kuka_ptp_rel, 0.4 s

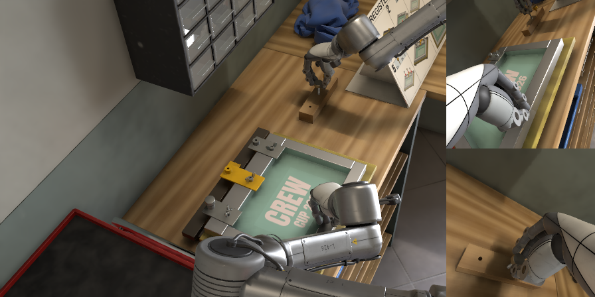R joints 76 88 -109 107 41 -36 87, 630 -518 881, 0 0 -100, 95 -30 0, 18, tips 16 34 134, 26 67 135, 7 69 135, -11 43 68. L joints 90 31 -109 133 24 -64 102, 435 -84 878, 1 0 -100, -74 67 -1, 0, tips 18 -45 133, 24 -57 134, 6 -58 134, -11 -61 131. Torso joints 693. Base. Camera 222 631 1926, 38 -57 -73, -88 -45 -11

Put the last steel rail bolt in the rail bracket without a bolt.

R: PTP_REL {A1 3.45, A2 2.04, A3 0.46, A4 2.06, A5 5.01, A6 -2.24, A7 -4.43}
R: GRIP(2.7)
R: SET_thumb({thumb_x 0.3, thumb_y 1.7, thumb_z -0.4})
R: SET_ring({ring_x 0.0, ring_y 0.7, ring_z -3.7})
L: SET_thumb({thumb_x 0.0, thumb_y 1.8, thumb_z 0.2})
